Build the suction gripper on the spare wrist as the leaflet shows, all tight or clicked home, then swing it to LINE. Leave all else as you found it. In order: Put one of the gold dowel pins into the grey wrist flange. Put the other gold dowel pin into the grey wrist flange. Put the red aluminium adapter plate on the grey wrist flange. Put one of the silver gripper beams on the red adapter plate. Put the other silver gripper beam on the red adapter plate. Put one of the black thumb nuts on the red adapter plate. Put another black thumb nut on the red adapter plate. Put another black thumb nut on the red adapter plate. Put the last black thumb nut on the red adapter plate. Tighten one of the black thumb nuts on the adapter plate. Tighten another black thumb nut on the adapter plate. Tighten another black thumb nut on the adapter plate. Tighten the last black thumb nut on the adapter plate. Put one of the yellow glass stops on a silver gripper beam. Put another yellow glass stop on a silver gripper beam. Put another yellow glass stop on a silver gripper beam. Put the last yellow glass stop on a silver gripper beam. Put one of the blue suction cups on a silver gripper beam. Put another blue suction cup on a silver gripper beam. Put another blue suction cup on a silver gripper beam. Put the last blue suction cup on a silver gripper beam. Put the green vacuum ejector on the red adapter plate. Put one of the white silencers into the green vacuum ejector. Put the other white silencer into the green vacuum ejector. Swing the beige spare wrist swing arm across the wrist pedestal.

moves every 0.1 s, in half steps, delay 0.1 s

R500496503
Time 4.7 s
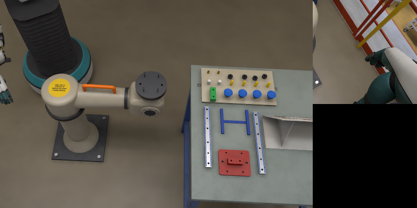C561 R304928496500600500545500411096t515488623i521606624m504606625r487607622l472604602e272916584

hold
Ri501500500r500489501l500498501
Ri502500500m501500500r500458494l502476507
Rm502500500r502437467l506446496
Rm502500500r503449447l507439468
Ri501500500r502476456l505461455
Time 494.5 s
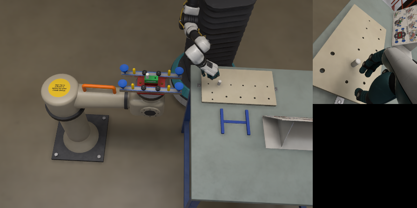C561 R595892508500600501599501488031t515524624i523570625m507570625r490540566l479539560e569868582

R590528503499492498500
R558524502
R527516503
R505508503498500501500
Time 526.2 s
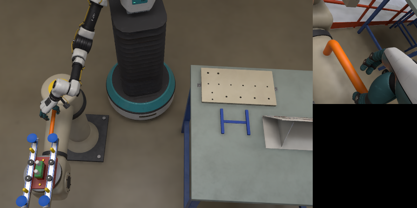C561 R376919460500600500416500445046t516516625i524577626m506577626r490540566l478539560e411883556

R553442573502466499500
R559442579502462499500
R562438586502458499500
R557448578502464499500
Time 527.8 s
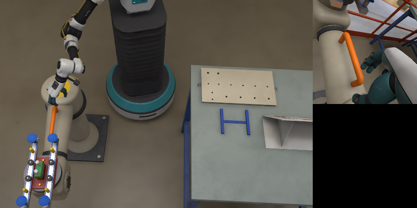C561 R385910472501600501430501429053t515513625i524581626m506581626r490540566l478539560e401883566

R458538443498526501500
R461538446500524503500
R470540460500520503500
R483544475497514503500
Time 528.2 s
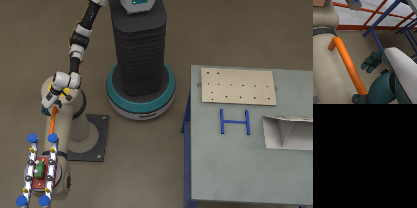C561 R376919461501600501418502442053t515513625i524581626m506581626r490540566l478539560e412881553

R492546491
R497546500498502501500
R500544503
R501542502
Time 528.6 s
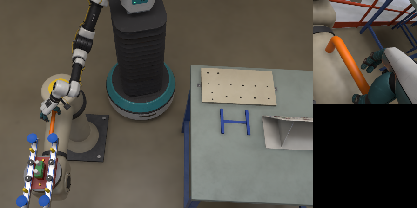C561 R375928458501600501416501446053t515513625i524581626m506581626r490540566l478539560e416881551

R501530502
R501516502
hold
hold
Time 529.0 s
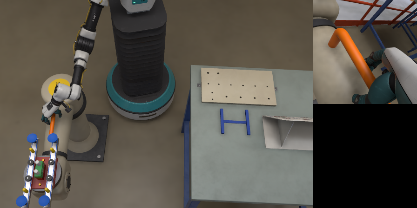C561 R375935458500600501416501446053t515513625i524581626m506581626r490540566l478539560e417882550

hold
Rt500506500i500495500m500495500
hold
Rt500506500i500494500m500494500
Rt500505500i500494500m500494500
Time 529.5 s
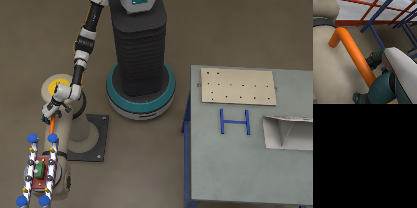C561 R375935458500600500416500446044t515517625i524577626m506577626r490540566l478539560e417882550

Rt500505500i500494500m500494500
Rt500505500i500494500m500494500
Rt500505500i500493500m500494500
Rt500506500i500493500m500494500
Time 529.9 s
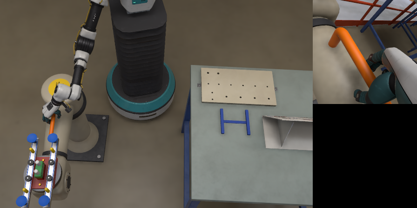C561 R375935458500600500416501446032t515523625i524569626m506569626r490540566l478539560e417882550

Rt500506500i500493500m500494500
Rt500506499i500493499m500494499
Rt500506499i500498499m500494499
Rt500506500m500494500
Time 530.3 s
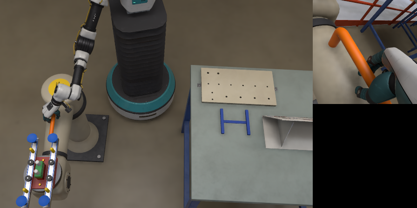C561 R375935458500600501416501446017t515530625i524562626m506562625r490540566l478539560e417882550

R503496503t500504500
Rt500504500m500495500
Rt500505500i500501500m500495500
Rm500495500
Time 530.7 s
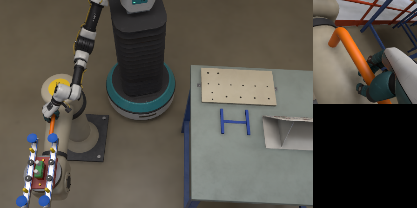C561 R375935458500600500416501446009t515535624i524562625m506556625r490541566l478539560e417882550

Rt500505498i499498499m500498498
Rt502519492i498491497m499493495r500500498l501500498
Rt503526488i498487496m499490494r500500497
Rr500500497l501500497
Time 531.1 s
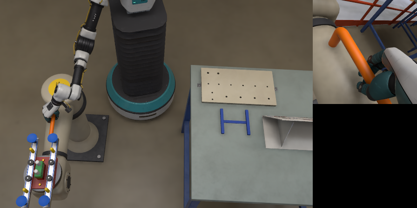C561 R375935458500600501416501446000t516541623i523559624m506549622r490541565l479539559e417882550

Rt501521490i499490497r500500497
Rt500523489i499489496m499495497l501500498
Rt500525487i498487495m499495496r500501497l501500498
Rt500526486i498486494m500495496l500500498
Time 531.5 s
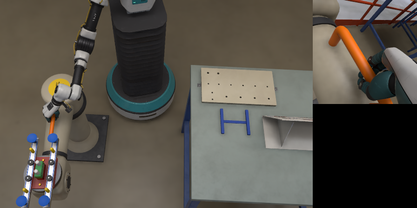C561 R375935459500600501416501446000t518544621i523558623m505543619r490542561l479539556e418882550

Rr500501497l500500498
Ri499486495m500497499l500500498
R497490500t499523488r500501497l500501498
R494490500l500501498
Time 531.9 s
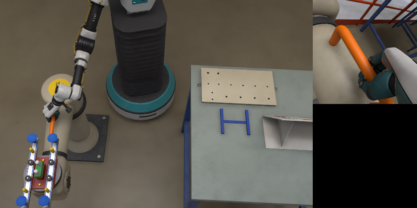C561 R375935459500600501415501447000t518546620i522557623m505540617r490543558l479539553e418882550

R493490498500500500500
R490490498
R490490498500500500500t498523488l500501499
R489490499
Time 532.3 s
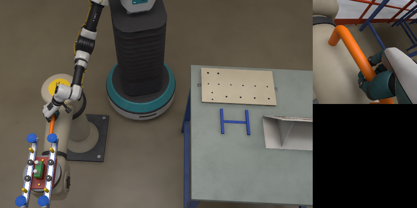C561 R375936459500600501415501448000t518546621i523557623m505539617r490543556l478540552e418881549

R489490499
R489488499498500501500
R489488499
R490490498
